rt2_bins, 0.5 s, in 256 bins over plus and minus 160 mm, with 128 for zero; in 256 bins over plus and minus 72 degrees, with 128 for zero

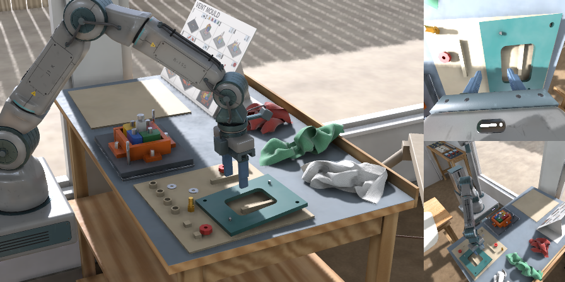R 525 -287 913, 8 1 -100, 8 -100 0, 58. Base. Camera -124 -1539 1674, 38 82 -43, 91 -43 0

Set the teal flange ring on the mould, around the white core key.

0 130 129 109 128 128 128 120 128 128 128
